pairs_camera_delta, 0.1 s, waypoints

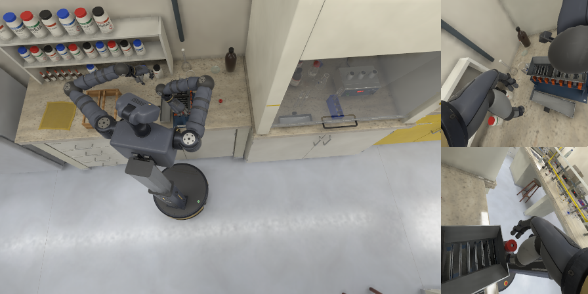R -259 -236 1660, 1 35 94, 84 51 -20, 46, tips 15 16 125, 24 76 126, 6 76 126, -10 40 66, -21 39 60. L -462 -422 1560, 1 36 93, -64 72 -27, 46, tips 15 -16 124, 24 -77 126, 7 -77 125, -10 -40 66, -21 -39 60. Base. Camera 1690, -1 -36 -93

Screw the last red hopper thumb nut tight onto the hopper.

R: position x=-1 y=-2 z=+2 rotation rx=+0.0 ry=-0.4 rz=+0.1 grip=-1 thumb thumb_x=+0 thumb_y=+1 thumb_z=+0 index index_x=+0 index_y=+0 index_z=+0 ring ring_x=+0 ring_y=+0 ring_z=+0 little little_x=+0 little_y=+0 little_z=+0 | L: position x=-2 y=-2 z=+3 rotation rx=-0.1 ry=+0.0 rz=-0.2 grip=-1 thumb thumb_x=+0 thumb_y=+0 thumb_z=+0 index index_x=+0 index_y=+0 index_z=+0 middle middle_x=+0 middle_y=+0 middle_z=+0 ring ring_x=+0 ring_y=+0 ring_z=+0 little little_x=+0 little_y=+0 little_z=+0 | base forward=+0 left=+0 turn_left=+0.0
